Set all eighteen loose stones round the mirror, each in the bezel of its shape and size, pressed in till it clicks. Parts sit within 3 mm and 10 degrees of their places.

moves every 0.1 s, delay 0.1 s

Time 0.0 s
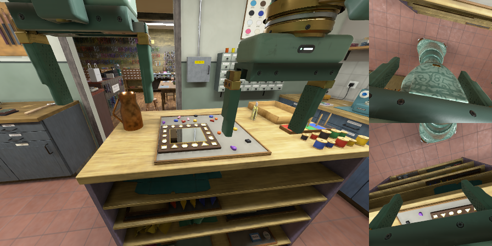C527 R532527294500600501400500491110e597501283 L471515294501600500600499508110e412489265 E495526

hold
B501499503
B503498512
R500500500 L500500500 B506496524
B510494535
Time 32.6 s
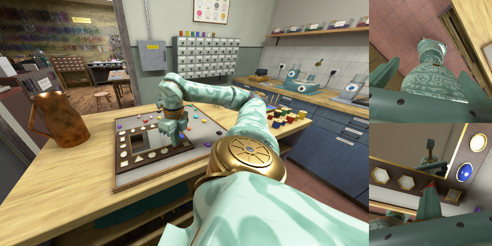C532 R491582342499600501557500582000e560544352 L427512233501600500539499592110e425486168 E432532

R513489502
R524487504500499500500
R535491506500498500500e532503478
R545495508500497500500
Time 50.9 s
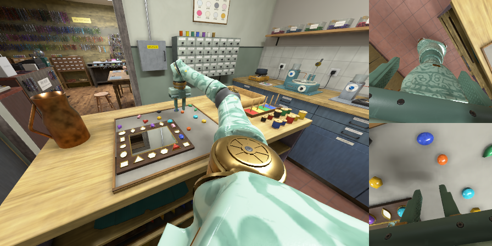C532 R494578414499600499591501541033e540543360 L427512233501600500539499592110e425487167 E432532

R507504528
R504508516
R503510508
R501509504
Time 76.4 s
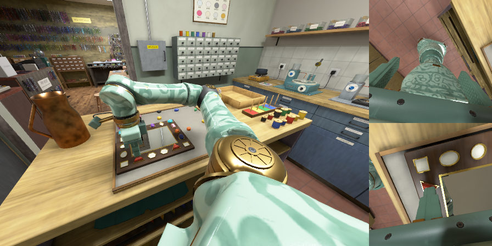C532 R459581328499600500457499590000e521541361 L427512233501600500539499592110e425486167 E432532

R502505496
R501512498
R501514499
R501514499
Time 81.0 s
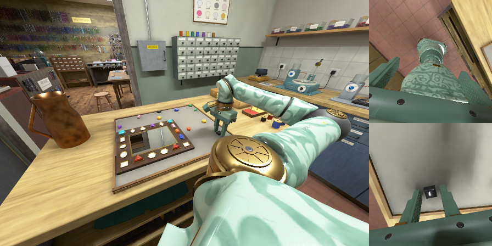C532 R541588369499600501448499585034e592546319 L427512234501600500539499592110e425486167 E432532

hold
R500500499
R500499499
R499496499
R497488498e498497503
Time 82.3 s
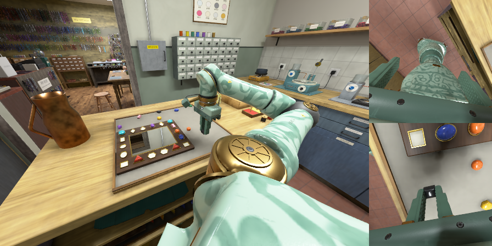C532 R519578356500600501453499588019e585546331 L427513234501600500539499592110e425487167 E432532

R460500476499503501500
R469500482500502500500
R480501489
R490504494500501501500
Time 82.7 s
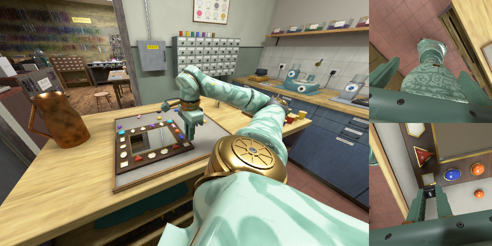C532 R504578348500600501457499590019e573547344 L427513234501600500539499592110e425487167 E432532

R496507496
R499507498
hold
hold
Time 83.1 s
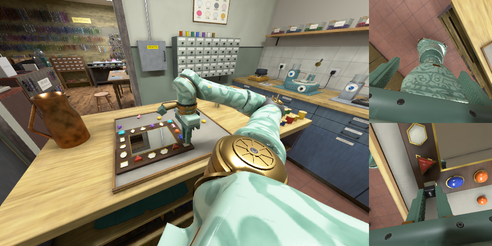C532 R502581346499600501457499590019e571547345 L427513234501600500539499592110e425487167 E432532

hold
hold
R500505500
R500510500e501505499
R500509500
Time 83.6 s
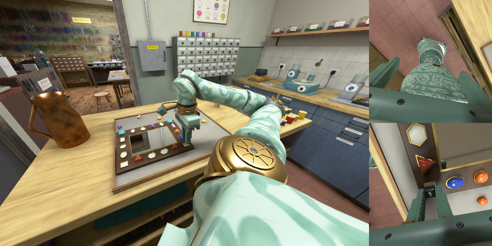C532 R502581346499600501457499590019e571548345 L427513234501600500539499592110e425487167 E432532

R500505500
hold
hold
hold
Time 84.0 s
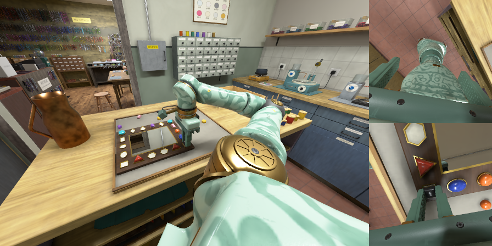C532 R502584346499600501457499590019e571549345 L427513234501600500539499592110e425486167 E432532

R500500500500500500510
hold
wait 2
R501499499
R501498499
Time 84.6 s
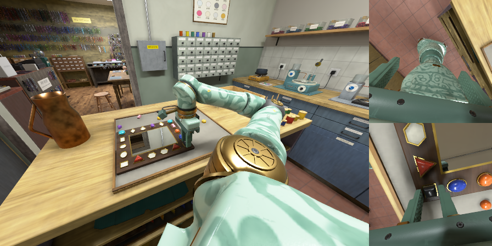C532 R502584347499600501457499590029e571549345 L427513234501600500539499592110e425486167 E432532

R500495500
R500491500
R500491499
hold
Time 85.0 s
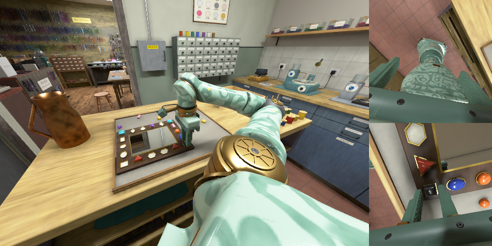C532 R502582347499600501457499590029e571548345 L427513234501600500539499592110e425486167 E432532

R500499500
hold
hold
hold
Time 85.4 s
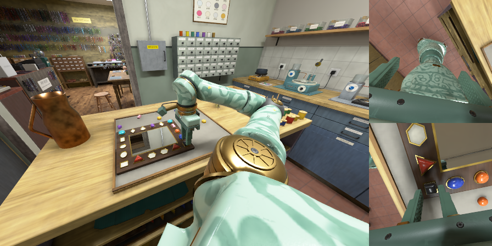C532 R502581346499600501457499590029e571548345 L427513234501600500539499592110e425486167 E432532

R500499499500500500471
hold
hold
R501500500
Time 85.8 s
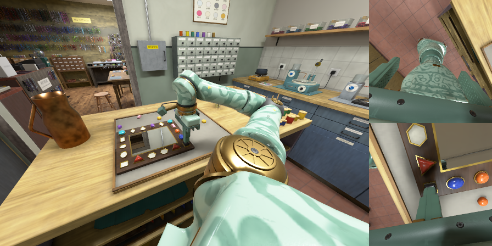C532 R502581346499600501457499590000e571548345 L427513234501600500539499592110e425486167 E432532

hold
R500501500
R500503500
R500509500
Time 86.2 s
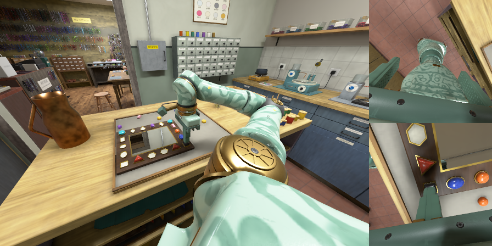C532 R502581346499600501457499590000e571548345 L427513234501600500539499592110e425486167 E432532

R500514500
R500514500
R500513500499500499500
R500508500
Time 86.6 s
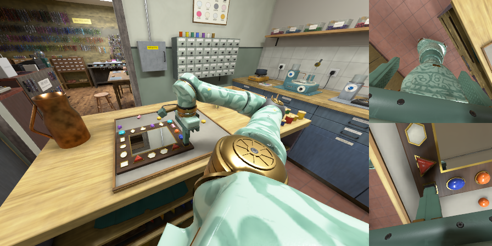C532 R501583347498600502457498590000e571548346 L426513234501600501539499592110e425487168 E432532

R500503500
R500502500
hold
hold
hold
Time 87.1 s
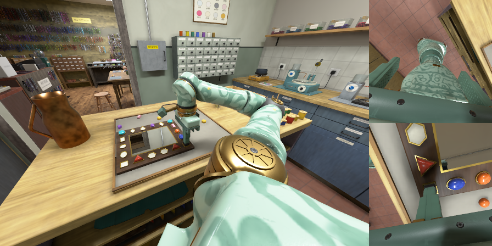C532 R502582347499600501457499590000e571548345 L427513234501600500539499592110e425486167 E432532

R503495506500501500537
R507489514e502500498
R513487526500502500500
R519491538500504500500
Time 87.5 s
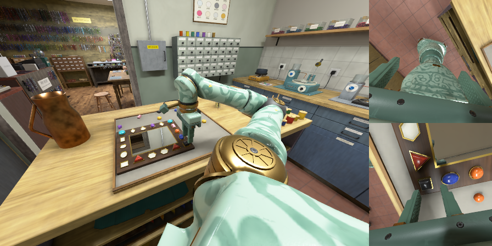C532 R504580350499600501458499591037e572547344 L427513234501600500539499592110e425487167 E432532

R525496550500505500500
R529498558500506500500e509492492
R531500561501506500500e504493496
R531500560501506500500e499495501
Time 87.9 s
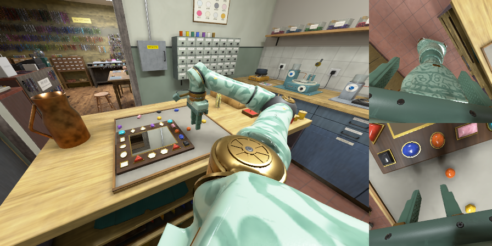C532 R514578372499600499465500594037e576544341 L427513233501600500539499592110e425486167 E432532

R528500555501505500500e494493505
R523501546501504499500e492496507
R516505532501503499500
R509509519
